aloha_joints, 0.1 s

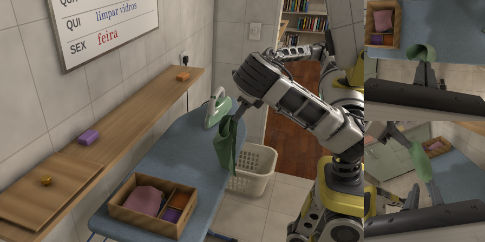R joints 106 90 -104 130 -45 46 -53, 352 -182 1141, 23 83 -51, 96 -27 0, 24. L joints 125 16 -101 121 93 -83 89, 366 26 1140, 44 9 -89, -20 -96 -20, 2. Torso joints 484. Base. Camera 236 941 1653, 30 -81 -50, -94 -33 -2
[2.177, 0.281, -1.769, 2.117, 1.630, -1.453, 1.549, 0.02, 1.852, 1.579, -1.816, 2.261, -0.791, 0.811, -0.924, 0.22, 0.484, 0.000, 0.000, 0.000]

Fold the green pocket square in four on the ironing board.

[2.205, 0.316, -1.753, 2.155, 1.632, -1.431, 1.445, 0.03, 1.852, 1.580, -1.815, 2.261, -0.792, 0.811, -0.923, 0.22, 0.484, 0.000, 0.000, 0.000]
